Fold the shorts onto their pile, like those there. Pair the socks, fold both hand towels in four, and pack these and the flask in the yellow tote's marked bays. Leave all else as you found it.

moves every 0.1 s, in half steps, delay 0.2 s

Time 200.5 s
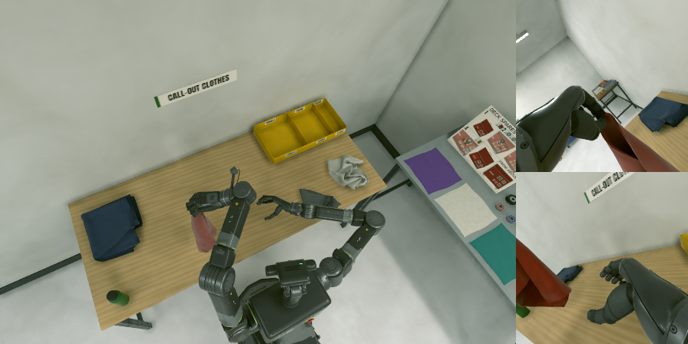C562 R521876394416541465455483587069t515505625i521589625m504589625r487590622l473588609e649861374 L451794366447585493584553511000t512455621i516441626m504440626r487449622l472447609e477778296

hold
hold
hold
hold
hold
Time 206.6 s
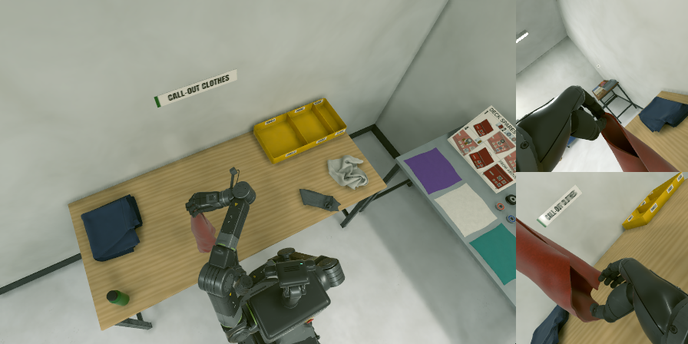C562 R463890351411517543543500590046t515517624i521577625m504578625r487578622l473580609e551917346 L450794366448585493584553511000t512455621i516441626m504440626r487449622l472447609e477778296

R497498501
R502496501500500500500
hold
hold
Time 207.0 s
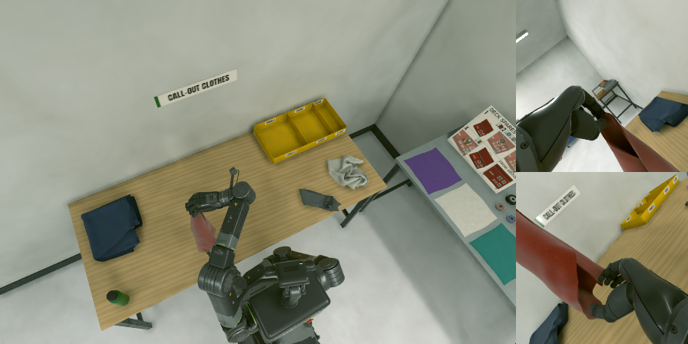C562 R460890352412518544545500589046t515517624i521577625m504578625r487578622l473580609e549916346 L450794366448585493584553511000t512455621i516441626m504440626r487449622l472447609e477778296

hold
hold
R502500501
hold
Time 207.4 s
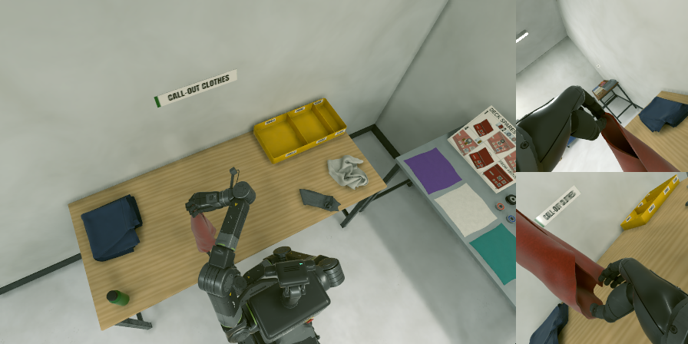C562 R460890352412518544545500589046t515517624i521577625m504578625r487578622l473580609e549916346 L450794366448585493584553511000t512455621i516441626m504440626r487449622l472447609e477778296

hold
hold
R499498504500502500500
R499498509500504500500
R496498517500506500500e493490510
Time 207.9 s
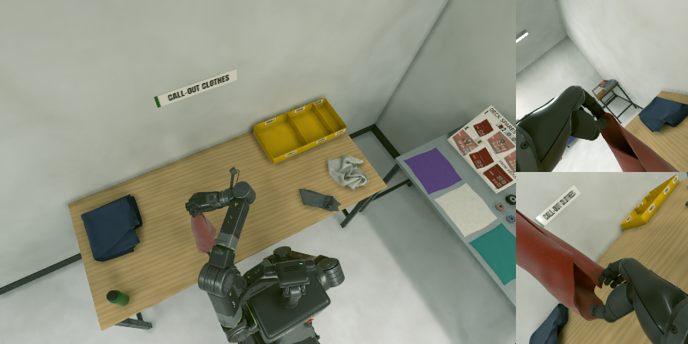C562 R460890352412518544545500589046t515517624i521577625m504578625r487578622l473580609e549916346 L450794366448585493584553511000t512455621i516441626m504440626r487449622l472447609e477778296

R493500522500506500500e491484518
R493500524500506500500e489482519
R493498524500508500500e490484515
R492498526500508500500e489488509
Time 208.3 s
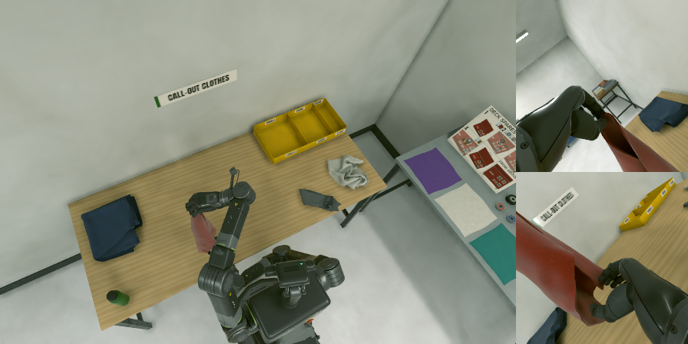C562 R459891356414518548549500587046t515517624i521577625m504578625r487578622l473580609e547913348 L450794366448585493584553511000t512455621i516441626m504440626r487449622l472447609e477778296

R493498524500508500500e489490505
R493498524500508500500e490490508
R494496523500508500500e489484512
R495498518500506500500e491484513
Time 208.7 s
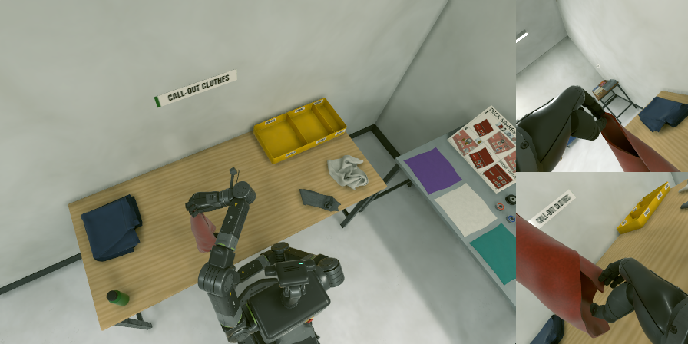C562 R457891362417518553554500584046t515517624i521577625m504578625r487578622l473580609e545911350 L450794366448585493584553511000t512455621i516441626m504440626r487449622l472447609e477778296

R497498512500504500500e492486512
Re496492507
hold
R503496499
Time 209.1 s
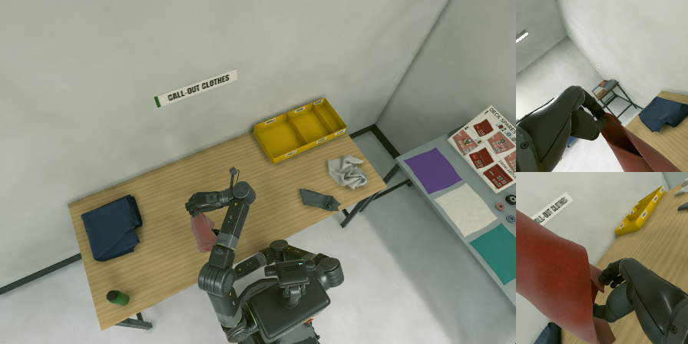C562 R456891365419518556557500582046t515517624i521577625m504578625r487578622l473580609e543908353 L450794366448585493584553511000t512455621i516441626m504440626r487449622l472447609e477778296

hold
hold
hold
hold
Rr500497500l500497500
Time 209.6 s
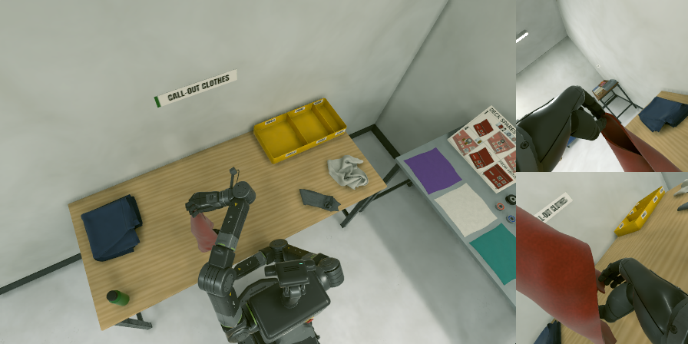C562 R456891365419518556557500582046t515517624i521577625m504578625r487578622l473580609e543908353 L450794366448585493584553511000t512455621i516441626m504440626r487449622l472447609e477778296

Rt501508499i500496499m500498500r500494500l500494500
Rt500502500i500498500r500498500l500499500
Rt500509499i500495500m500498500r500496500l500497500
Rt500498500i500501500m500500501r500499500l499500500
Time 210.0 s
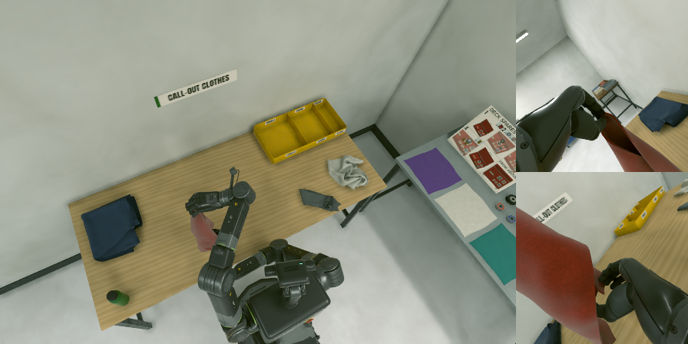C562 R456891365419518556557500582040t515521624i521575625m504576625r487574622l473576609e543908353 L450794366448585493584553511000t512455621i516441626m504440626r487449622l472447609e477778296

Rt500501500i500499500m500499500r500498500l500498500
Rt501509499i500494499m500496499r500497500l500496500
Rt500501501i500497500m500496500r500499500l500498500
Rt500505500i500497500m500497500r500497500l500497500
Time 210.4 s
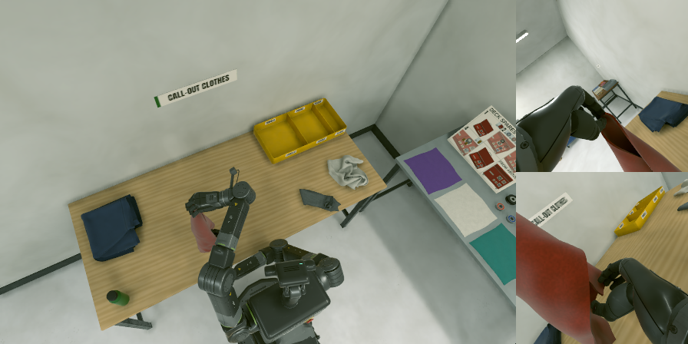C562 R456891365419518556557500582030t516527623i521570625m504573625r487571622l473573609e543908353 L450794366448585493584553511000t512455621i516441626m504440626r487449622l472447609e477778296

Rt499496501i500502501m500500501r500499500l500499500
Rt500499500i500501500m500499500r500498500l500498500
Rt500506499i500497500m500498500r500496500l500496500
Rt500501500i500497500m500496500r500499500l500499500
Rt500506499i500496500m500498500r500497500l500497500
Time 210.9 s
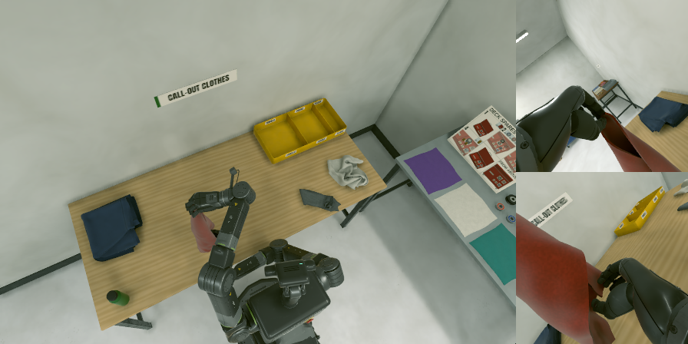C562 R456891365419518556557500582030t515526624i521570625m504571625r487568622l473570609e543908353 L450794366448585493584553511000t512455621i516441626m504440626r487449622l472447609e477778296

Rt500498501i500499500r500499500l500499500
Rt499500500i500499500m500499500r500498500l500498500
Rt501509498i500494499m500496499r500496500l500496500
Rt500502500i500497500m500497500r500498500l500498500
Rt500505499i500497499m500498499r500497500l500497500
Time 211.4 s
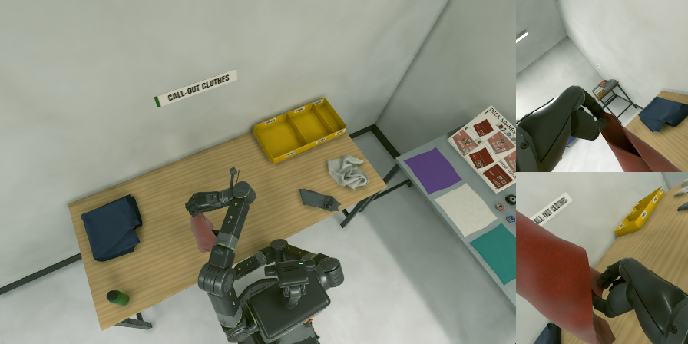C562 R456891365419518556557500582024t515529624i521567625m504568625r487565622l473567609e543908353 L450794366448585493584553511000t512455621i516441626m504440626r487449622l472447609e477778296

Rt501514496i500493498m500496499r500498500l500498500
Rt503525490i499487496m500493498r500497500l500497500
Rt504529485i499484494m500491497
Rt503522488i499486495m500492497r500497500l500497500
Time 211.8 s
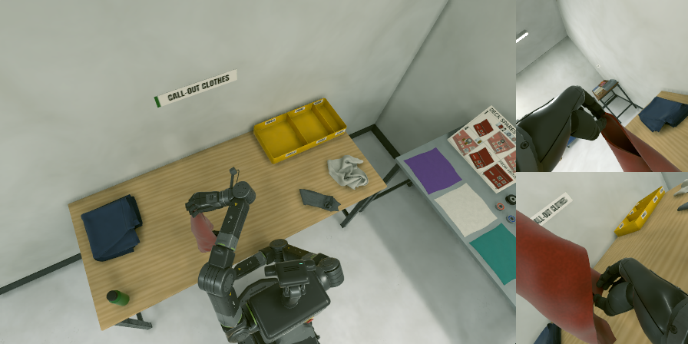C562 R456891365419518556557500582005t516542621i521559623m504563624r487561622l473563609e543908353 L450794366448585493584553511000t512455621i516441626m504440626r487449622l472447609e477778296

Rt503518490m500494498
Rt499483508i501503502m500503504r500500499l500500499
Rt500491505i501499500m500503503r500498500l500498500
Rt500487505i501502501m500504502r500499500
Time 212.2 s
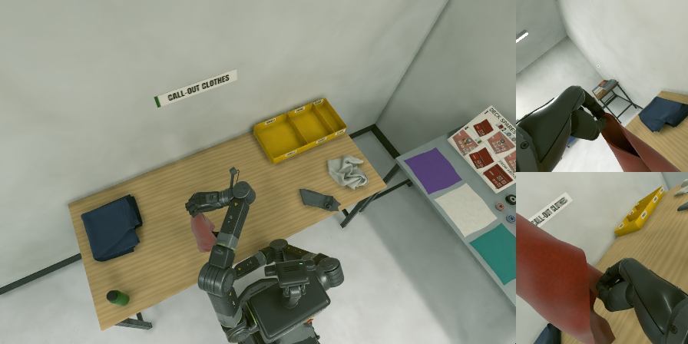C562 R456891365419518556557500582000t515552618i520558624m504556622r487558622l473560609e543908353 L450794366448585493584553511000t512455621i516441626m504440626r487449622l472447609e477778296

Rt500496502m500501501r500498500
Rt501506498i500497499m500498499r500497500l500497500
Rt500501501i500497500m500497500r500496500l500496500
Rt500501501i500497500m500495500r500495500l500494500
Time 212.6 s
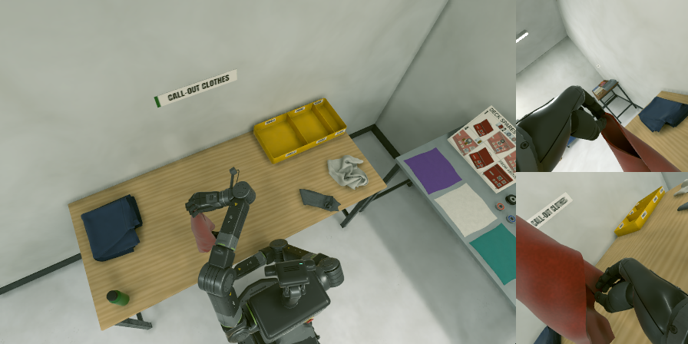C562 R456891365419518556557500582006t515539624i521559625m504559625r487557622l473559609e543908353 L450794366448585493584553511000t512455621i516441626m504440626r487449622l472447609e477778296

Rt499499502i500498501r500495500l500494500
Rt500503500i500496500m500495500r500495500l500494500
Rt500505500i500495500m500495500r500495500
Ri500495500m500495500
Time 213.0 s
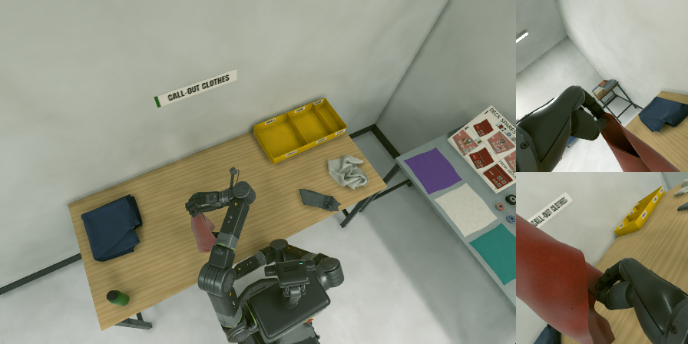C562 R456891365419518556557500582000t515542625i521555625m504553625r487550622l472551610e543908353 L450794366448585493584553511000t512455621i516441626m504440626r487449622l472447609e477778296

Rt500504500i500494499m500495500
Rt500505499i499494498m500497499
Rt502521492i498488495m501493497
Rt504535483i497481491m501490494
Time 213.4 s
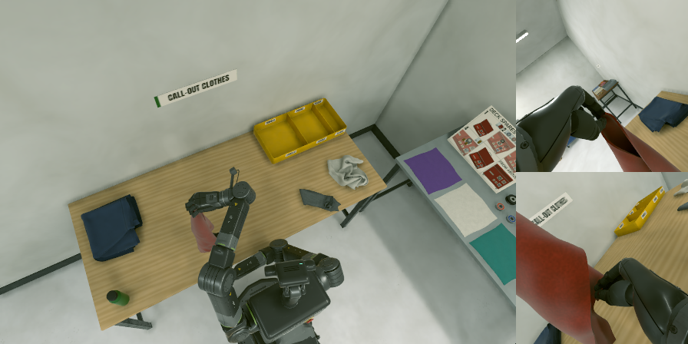C562 R456891365419518556557500582000t515542626i522552626m504549626r487547622l473549610e543908353 L450794366448585493584553511000t512455621i516441626m504440626r487449622l472447609e477778296

Rt506543475i497475488m501487493
Rt507540476m502488493
Rt507536478
Rm501488494
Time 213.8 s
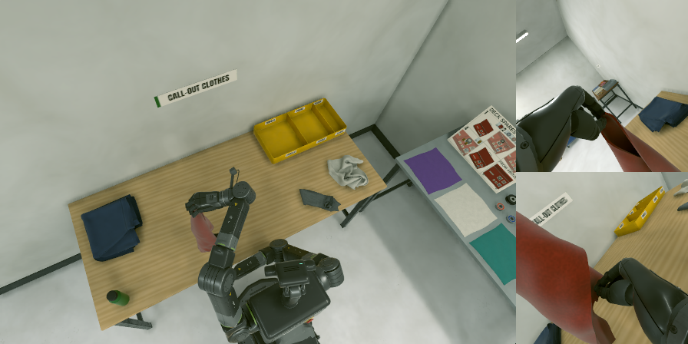C562 R456891365419518556557500582000t514551623i523551626m504547625r487547622l473549610e543908353 L450794366448585493584553511000t512455621i516441626m504440626r487449622l472447609e477778296

hold
hold
hold
hold
